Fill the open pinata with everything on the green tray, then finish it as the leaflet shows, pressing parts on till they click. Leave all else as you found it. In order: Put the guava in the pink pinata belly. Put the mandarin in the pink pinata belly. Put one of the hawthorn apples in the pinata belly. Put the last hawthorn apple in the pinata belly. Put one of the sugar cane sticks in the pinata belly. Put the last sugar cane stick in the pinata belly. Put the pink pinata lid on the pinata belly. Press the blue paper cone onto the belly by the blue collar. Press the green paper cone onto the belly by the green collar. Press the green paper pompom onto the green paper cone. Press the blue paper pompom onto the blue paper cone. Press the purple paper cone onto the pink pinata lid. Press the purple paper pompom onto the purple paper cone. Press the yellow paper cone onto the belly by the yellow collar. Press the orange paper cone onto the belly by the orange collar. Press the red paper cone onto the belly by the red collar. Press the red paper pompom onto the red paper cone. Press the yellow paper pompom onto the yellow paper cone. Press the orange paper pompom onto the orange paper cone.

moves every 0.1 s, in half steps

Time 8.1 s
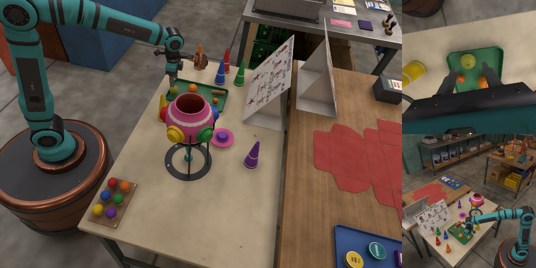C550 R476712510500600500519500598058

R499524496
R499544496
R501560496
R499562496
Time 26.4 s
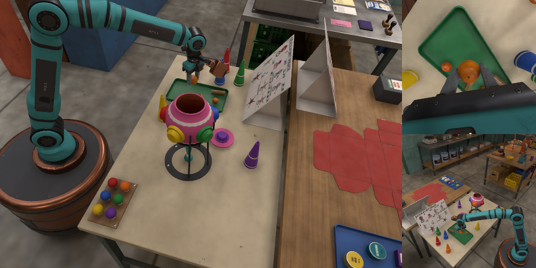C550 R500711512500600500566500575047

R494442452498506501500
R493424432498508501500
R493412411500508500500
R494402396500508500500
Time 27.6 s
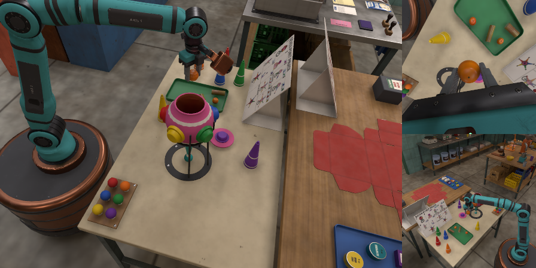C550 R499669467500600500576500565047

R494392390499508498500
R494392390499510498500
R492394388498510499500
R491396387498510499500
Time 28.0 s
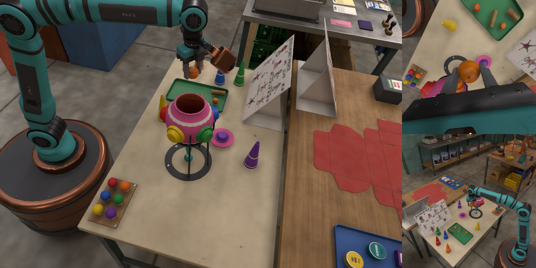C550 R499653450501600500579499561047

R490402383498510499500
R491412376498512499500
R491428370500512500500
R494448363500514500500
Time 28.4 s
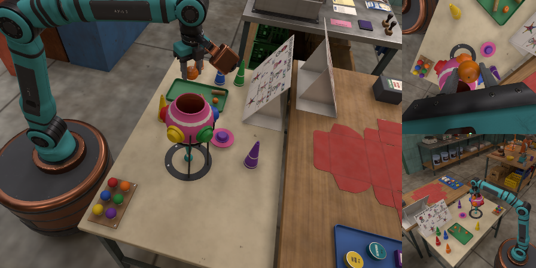C550 R498640430502600500583499556047

R496472363501514502500
R497494369499514502500
R497506391499512502500
R497514416499508502500
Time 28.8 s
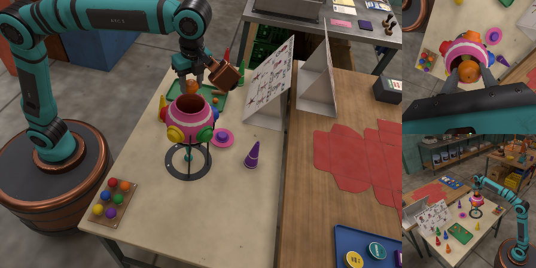C550 R498639411500600500587500550047

R495510450
hold
R496498491500502500500
hold
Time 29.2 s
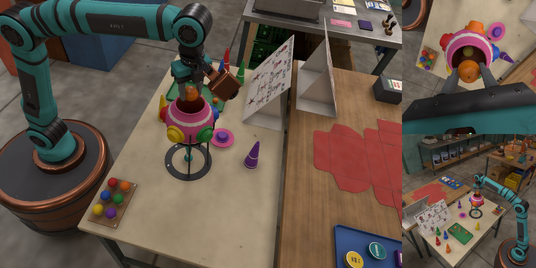C550 R497640406500600500587500549047

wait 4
R497498503
R497498505
hold
R497496503
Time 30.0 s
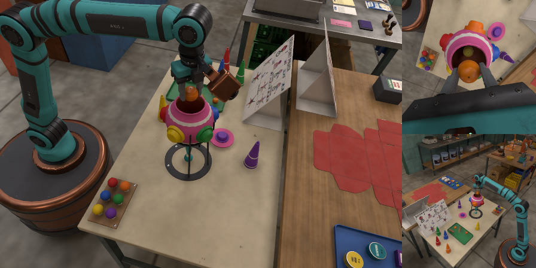C550 R497640406500600500587500548047

hold
hold
R499512498
R500532494
R500562494
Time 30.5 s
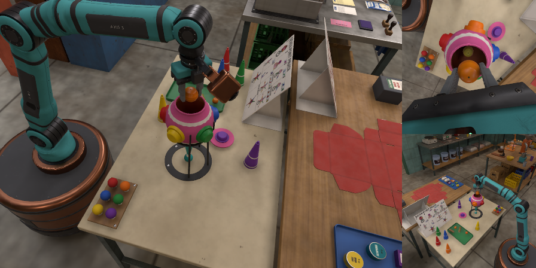C550 R497642406500600500587500548047

R498584494
R498594499499500498500
R498596501
R498584501
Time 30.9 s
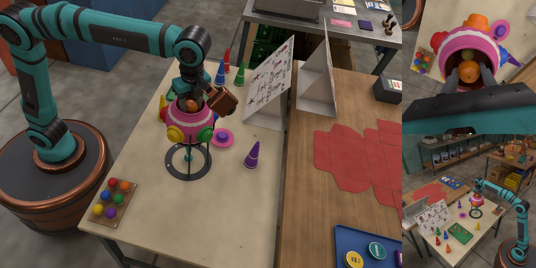C550 R498656405500600500587500549047

R498566501
R498542501
hold
hold
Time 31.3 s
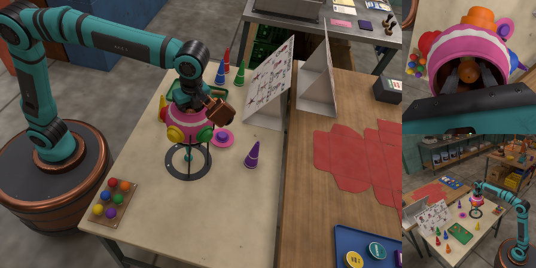C550 R498665405500600500587500549047

hold
hold
R498496501500500500505
hold
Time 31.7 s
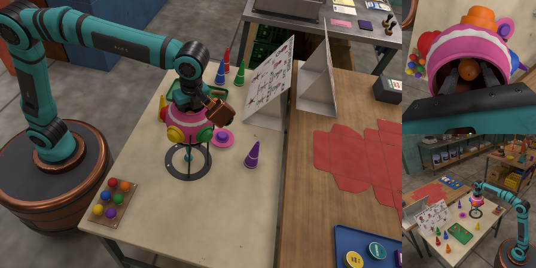C550 R498665405500600500587500549052

hold
hold
R497494503
R497480503
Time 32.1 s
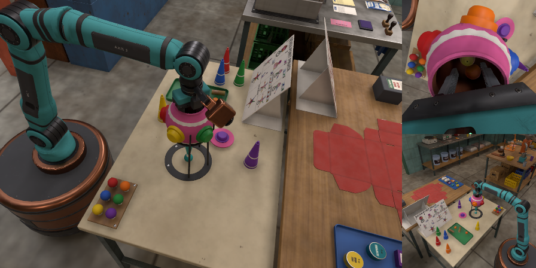C550 R498665405500600500587500549052

R497458503
R496426501
R497398503500500500503
R494380518
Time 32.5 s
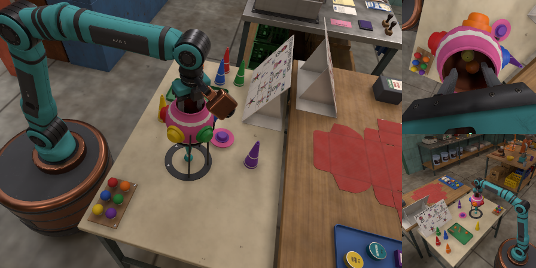C550 R498654405500600500587500548055

R490380540499502502497
R481408577499504502500
R473444610499506504497
R470482634499506504500
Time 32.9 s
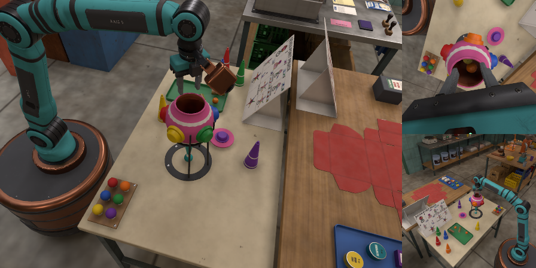C550 R495641417499600499588501547050

R473510643499508504497
R477534644499508502500
R481552641501510502500
R487568633500510500500
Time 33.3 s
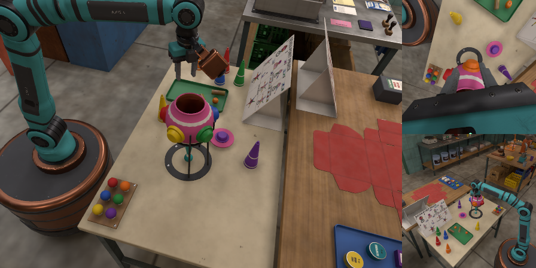C550 R492646438497600499590503543047

R489580627500510500500
R496594619499512498500
R498602614501512498500
R501608607501512498500
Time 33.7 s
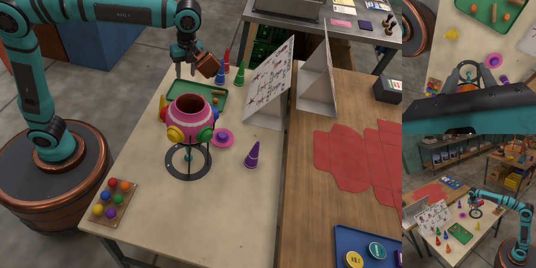C550 R492661457498600498593503537047

R501614601503512497500
R502618597501512498500
R503620592503514497500
R501622591501514498500
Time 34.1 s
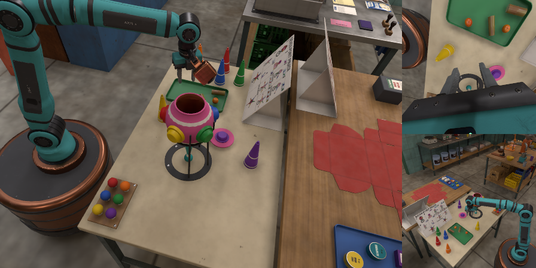C550 R493679471499600499595501531047

R498622589501514498500
R492624589501514498500
R488622588501514498500
R483616585501516498500
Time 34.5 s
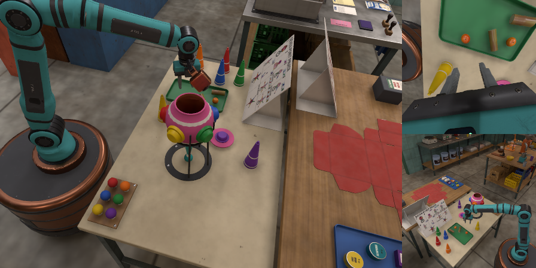C550 R492699485500600500597500523047

R481606579501514498500
R480586567500512500500
R482566552500510500500
R488540532
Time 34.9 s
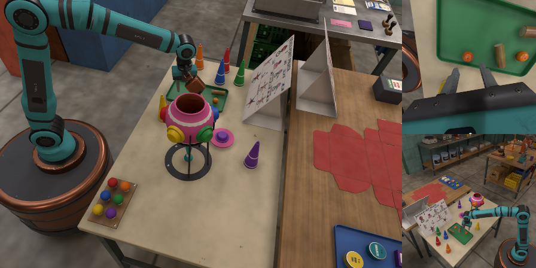C550 R489712495500600499599500517047

hold
hold
hold
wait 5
R499510498
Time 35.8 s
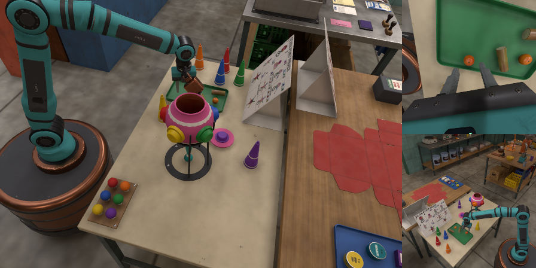C550 R489714496500600500599500516047

R500524500
R500546500
R498560501
R498562501
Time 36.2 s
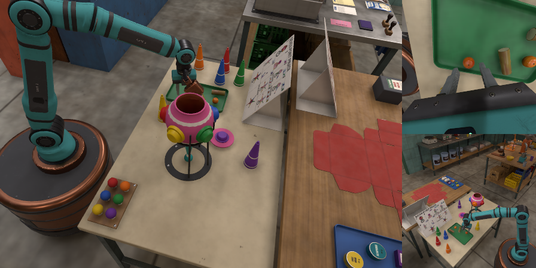C550 R489720496500600500599500516047

R498556501
R498544501
R498532501
hold
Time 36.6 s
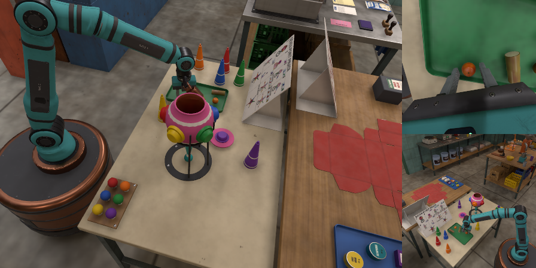C550 R489728496500600500599500516047

hold
hold
R498498499502500499497
hold
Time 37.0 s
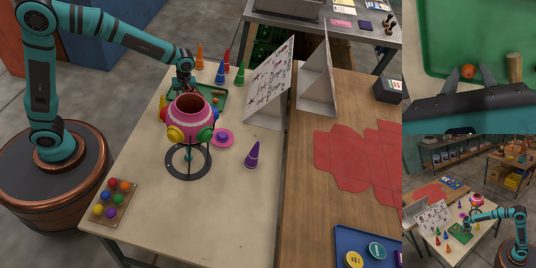C550 R489729496500600500599500516046

hold
R498498501500500500497
hold
R498498501500500500497
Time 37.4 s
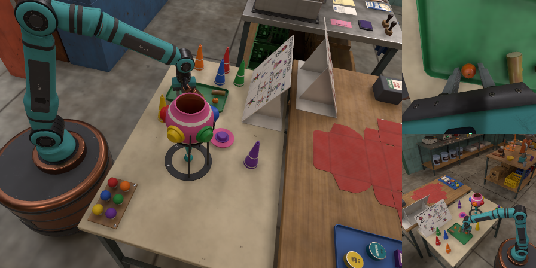C550 R489729496500600500599500516041

hold
R500498500500500500497
hold
R500498500500500500497
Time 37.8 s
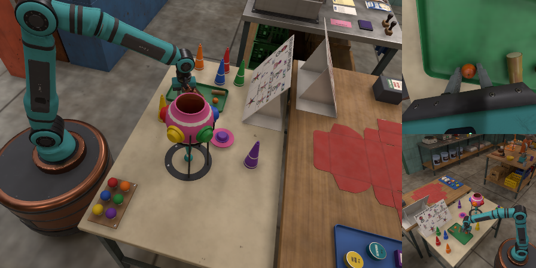C550 R489729496500600500599500516035

hold
R498498499499500498497
hold
hold
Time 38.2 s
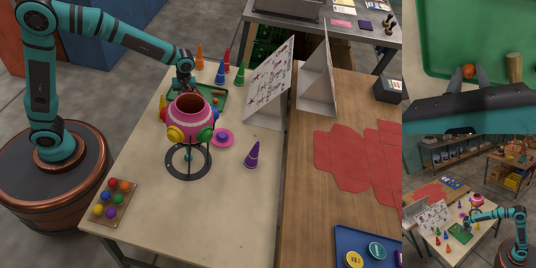C550 R489729496500600500599500516030

R498498501500500500500
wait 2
R498482501
R498462501
R499434498
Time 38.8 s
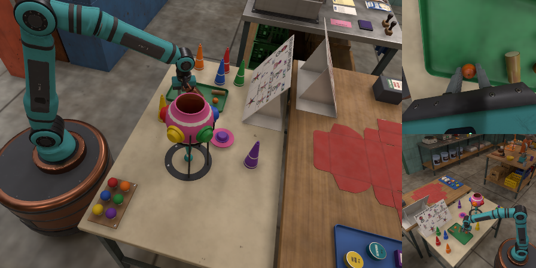C550 R489727496500600500599500516030

R501416496
R504418491
R505432488
R504454491498498501500
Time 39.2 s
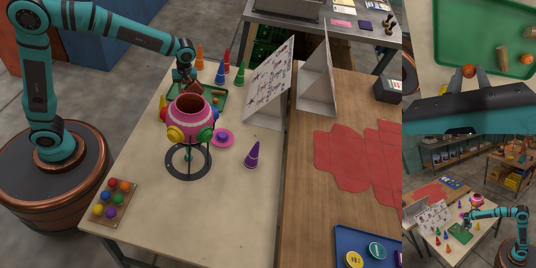C550 R490715495500600500599500516030

R502474493
hold
R499494498500500500500
hold
hold
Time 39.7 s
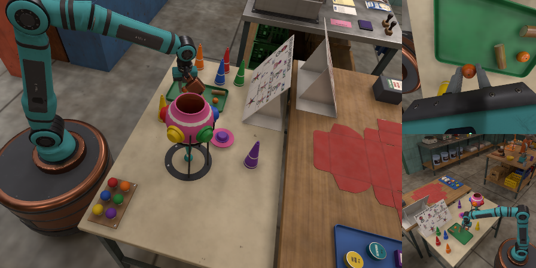C550 R490713495500600500599500517030

R502482493
R509462485
R516434467498498501500
R524412448
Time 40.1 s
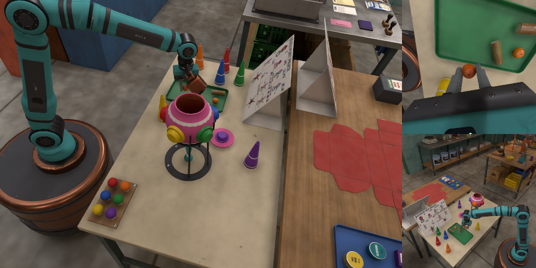C550 R492707492500600499599500517030

R527394429496496501500
R528384416496494501500
R526380409496494501500
R521378406496494501500
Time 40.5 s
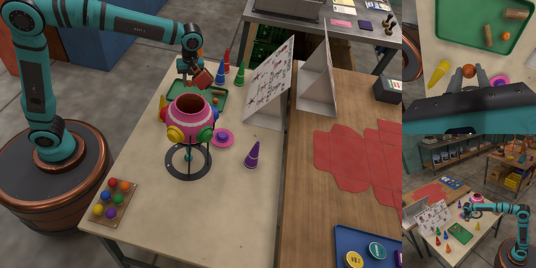C550 R496690479500600498598501520030

R517376405
R510376404498496501500
R504376404
R497378402
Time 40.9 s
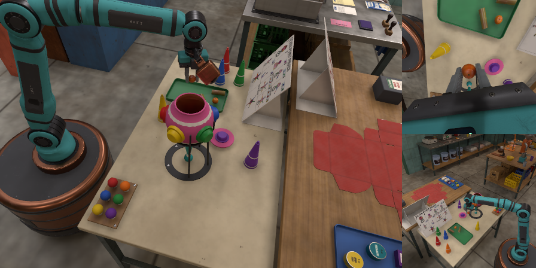C550 R498671465499600497598501521030

R492380399
R490382397501500498500
R488388391
R489394385501502498500
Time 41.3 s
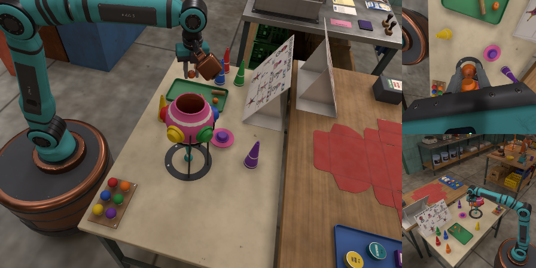C550 R497654448500600498598500522030

R489406377502504499500
R491418370502504499500
R493436361502506499500
R495454359502506499500
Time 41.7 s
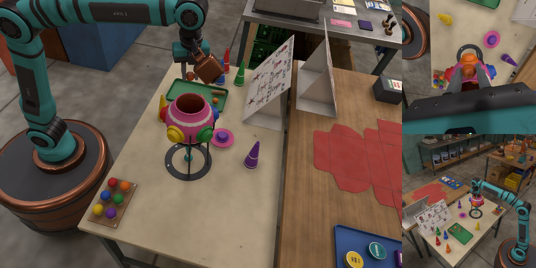C550 R497642428500600500598500519030

R498490366502506499500
R499528383500506500500
R499572418
R499604455
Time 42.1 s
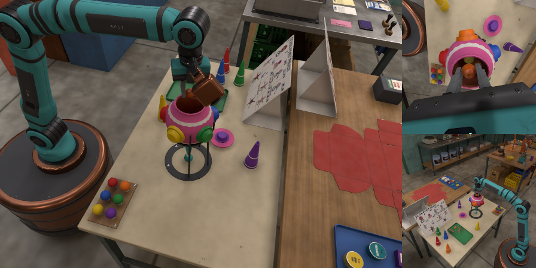C550 R497646411500600501599500516030

R497616482
R497612497
R496594501500500500500
R497572503
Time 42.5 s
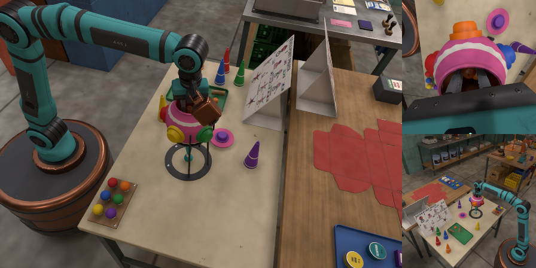C550 R497664409500600500599500516030

R497544503
hold
hold
hold
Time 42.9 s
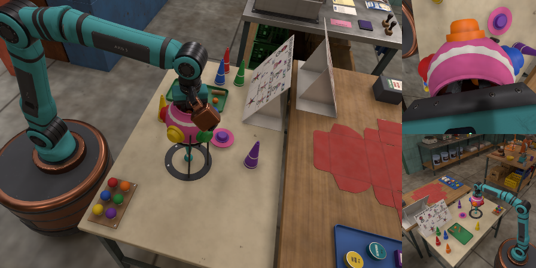C550 R497668409500600501599500516030

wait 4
R497496503
hold
hold
R496496501500500500505
hold
hold
